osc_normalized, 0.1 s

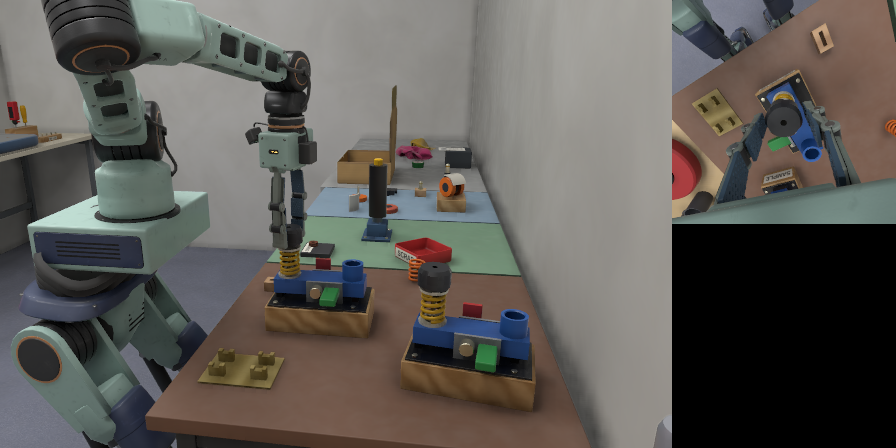R 308 22 176, -1 0 -100, 24 97 0, 58. Base. Camera 545 -907 483, -15 94 -29, 99 16 -1

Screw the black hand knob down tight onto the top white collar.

[0.000, 0.000, 0.000, 0.000, 0.000, 0.000, 0.36, 0.000, 0.000, 0.000]
